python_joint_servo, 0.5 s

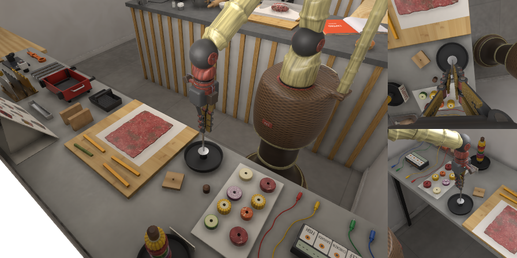R joints -1 5 45 74 0 55 -95, 620 7 183, 0 0 -100, -99 -10 0, 7. Torso joints 258. Base. Camera 1024 493 759, -43 -59 -68, -78 62 -4
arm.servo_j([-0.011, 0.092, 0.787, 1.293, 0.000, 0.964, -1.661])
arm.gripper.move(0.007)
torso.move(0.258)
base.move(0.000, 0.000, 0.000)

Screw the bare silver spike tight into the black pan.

arm.servo_j([-0.005, 0.121, 0.763, 1.285, 0.004, 0.969, -0.470])
arm.gripper.move(0.000)
